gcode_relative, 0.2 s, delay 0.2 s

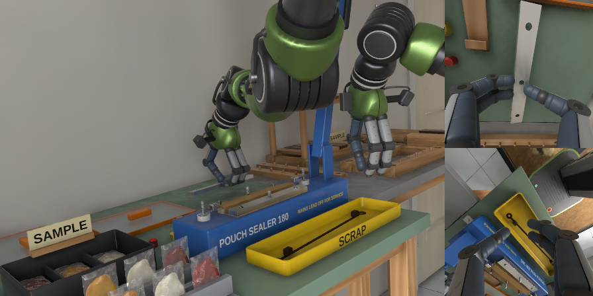R 333 -146 102, 0 0 -100, -87 50 0, 28, tips 0 -23 145, 12 22 146, -12 22 146. L 670 -97 32, 4 0 -100, 100 0 4, 13, tips 0 16 128, 12 -14 130, -12 -14 130. Base. Camera -113 570 292, 75 -64 -17, -66 -75 -9

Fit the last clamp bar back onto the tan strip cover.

T1 G91 G1 X0.0 Y0.0 Z0.0 A0.0 B0.0 C0.0 S28.6
T2 G91 G1 X-1.4 Y1.6 Z30.5 A0.0 B0.0 C0.0 S0.0
